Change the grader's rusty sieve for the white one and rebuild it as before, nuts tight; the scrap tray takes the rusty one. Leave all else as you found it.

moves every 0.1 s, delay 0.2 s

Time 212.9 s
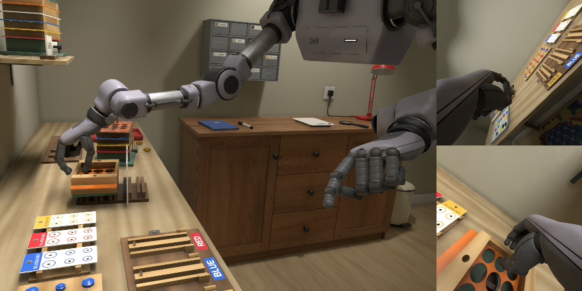C515 R410577467500600500404500472025t515527624i522567625m505566625r489540566l473538559e505522513 L558554365483585451588536532000t532422594i526390621m505460564r489462559l473464554e654541437

R500484500
hold
hold
hold
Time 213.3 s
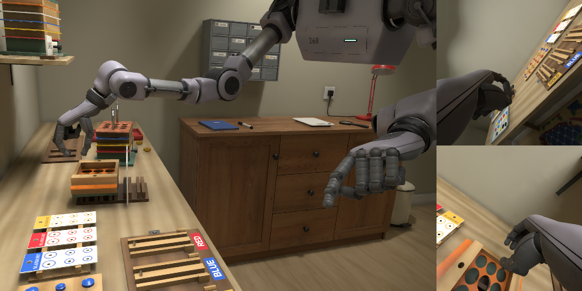C515 R410567468500600500404500472025t515527624i522567625m505566625r489540566l473538559e505523513 L558554365483585451588536532000t532422594i526390621m505460564r489462559l473464554e654541437

Rt500499501i500502501m500499500
Rt500491502i501511503m500492494
Rt500478502i502524502m500479476
Rt500468499i503531499m500478460
Rt500470497i502526497m500487460
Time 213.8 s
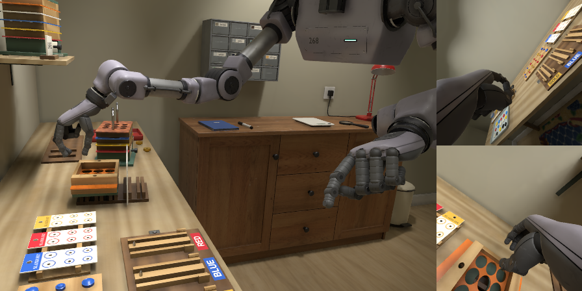C515 R410567468500600500404500472040t515512626i524584628m505550609r489540566l473538559e505522513 L558554365483585451588536532000t532422594i526390621m505460564r489462559l473464554e654541437

Rm500498478
Rm500499491
Rm500501495
hold
